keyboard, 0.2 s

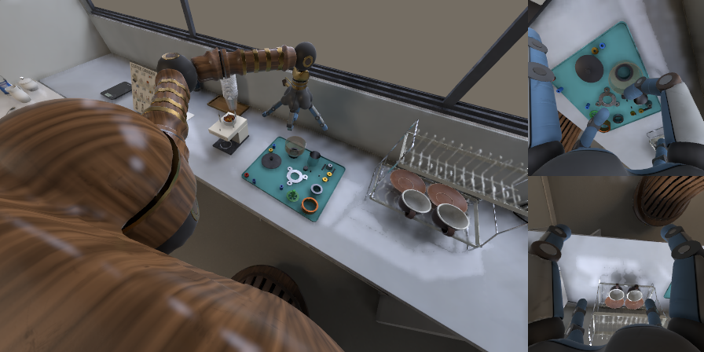R 573 350 -72, 0 100 0, -30 0 95, 195, tips 0 -110 179, 109 0 179, 0 109 179, -109 0 179. L 136 543 680, 0 100 0, 35 0 94, 43, tips 0 32 163, 143 0 160, 0 -31 163, -146 0 157. Base. Camera 1653, 0 82 57, 100 0 0

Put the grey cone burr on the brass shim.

L> d45 f3 s18 e4
